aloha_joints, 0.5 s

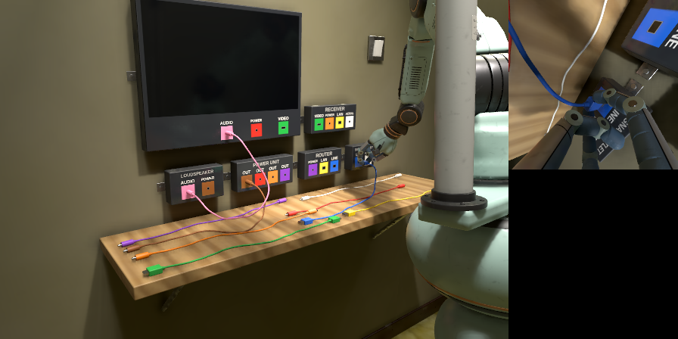R joints 39 44 108 -68 -30 37, 525 -309 897, 67 -1 -74, 74 -3 67, 23, tips 0 29 102, 15 -1 144, -15 0 145. Torso joints 312. Base. Camera -368 763 1171, 81 -54 -22, -56 -83 -1
[0.686, 0.769, 1.886, -1.180, -0.515, 0.654, 0.16, 0.000, 0.029, 0.102, 0.015, -0.001, 0.144, -0.015, 0.000, 0.145, 0.312, 0.000, 0.000, 0.000]

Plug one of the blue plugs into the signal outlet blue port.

[0.680, 0.777, 1.870, -1.186, -0.509, 0.667, 0.06, 0.000, 0.029, 0.102, -0.005, -0.002, 0.135, 0.005, -0.002, 0.136, 0.312, 0.000, 0.000, 0.000]
